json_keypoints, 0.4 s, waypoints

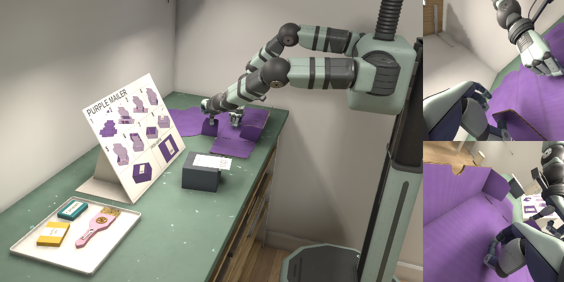R 526 -131 -1, 1 1 -100, 16 99 1, 0, tips 14 34 89, 17 41 90, 5 39 52, -8 37 47. L 631 -34 69, 23 -35 -91, -50 76 -42, 30, tips 13 -10 91, 13 -69 91, 5 -37 62, -9 -34 56. Base. Camera 269 1548 699, 19 -89 -41, -97 -24 7
{"right": {"points": [525.6, -132.2, 119.2, 524.6, -141.3, -0.9, 527.9, -121.6, -0.8], "thumb": [14.3, 33.9, 89.4], "index": [16.6, 41.0, 90.2], "middle": [5.1, 38.5, 52.0], "ring": [-8.5, 36.9, 46.5]}, "left": {"points": [603.3, 8.3, 178.2, 617.9, -14.5, 58.6, 643.2, -52.8, 79.6], "thumb": [12.7, -9.8, 90.7], "index": [12.8, -69.0, 91.5], "middle": [4.9, -36.6, 62.4], "ring": [-8.7, -33.9, 55.7]}, "base": [0.0, 0.0, 0.000]}

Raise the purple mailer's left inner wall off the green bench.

{"right": {"points": [524.2, -131.1, 107.6, 522.7, -141.4, -12.3, 526.0, -121.7, -12.4], "thumb": [18.4, 54.5, 75.2], "index": [20.6, 24.3, 75.6], "middle": [5.1, 38.5, 52.1], "ring": [-8.5, 36.8, 46.6]}, "left": {"points": [565.7, 80.3, 179.5, 582.4, 66.5, 58.7, 610.2, 28.6, 77.5], "thumb": [13.2, -9.7, 90.5], "index": [12.3, -68.5, 91.5], "ring": [-8.7, -33.3, 55.1]}, "base": [0.0, -0.1, 0.000]}
